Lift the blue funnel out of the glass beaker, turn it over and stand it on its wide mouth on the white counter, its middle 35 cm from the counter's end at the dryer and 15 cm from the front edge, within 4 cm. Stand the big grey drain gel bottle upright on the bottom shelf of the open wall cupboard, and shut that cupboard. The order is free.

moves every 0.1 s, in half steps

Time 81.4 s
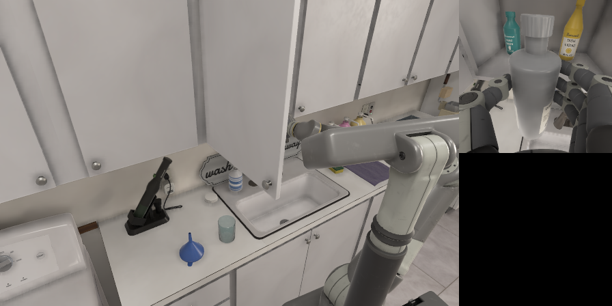C531 R529628526440515579580500561065t500453676i530541678m500541678r470542678e629605394

R517398510502504500500
R508408517
R495424532500504502500
R485440546
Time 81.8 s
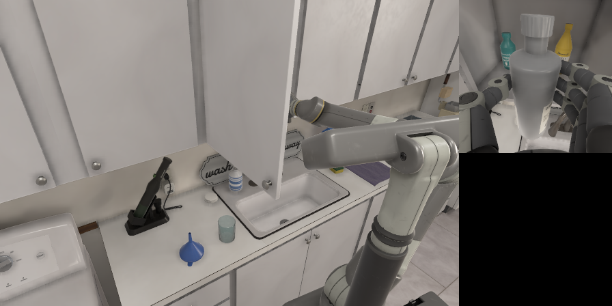C531 R530611532442516580581500559065t500453676i530541678m500541678r470542678e621598390

R471460560502504500500
R464478570
R457488571502504500500
R457496571502506502500
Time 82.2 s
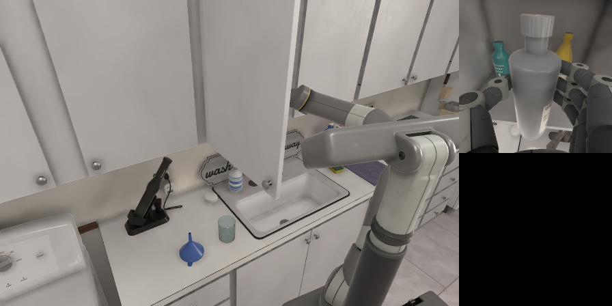C531 R521607547444516581582500557065t500453676i530541678m500541678r470542678e608597402

R458500569
R460504569502504500500
R465508564502504500500
R469512550502504500500
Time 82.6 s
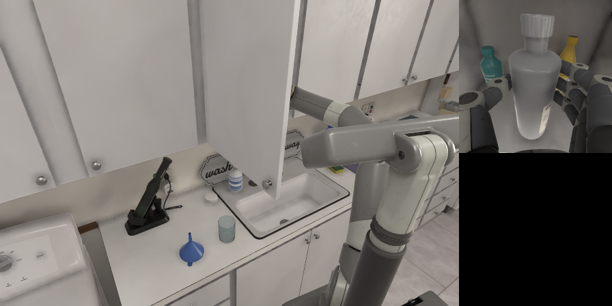C531 R512609562445515582583500555065t500453676i530541678m500541678r470542678e596601415

R477516535
R487514520
R494516511
R497510504
